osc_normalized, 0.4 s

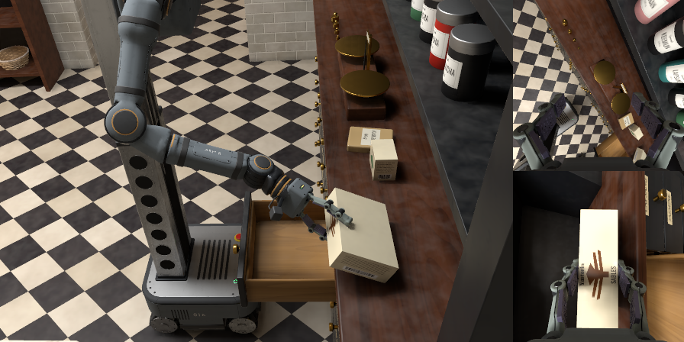R 492 -543 1012, 80 -47 -37, -43 0 -91, 58. L 426 344 1408, 44 16 -88, 82 -46 33, 106. Camera 410 -1361 1899, -8 75 -65, 100 5 -7

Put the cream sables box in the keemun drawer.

[-0.025, -0.002, 0.082, 0.000, 0.000, 0.000, 0.11, 0.000, -0.002, 0.001, 0.000, 0.000, 0.000, -1.00]
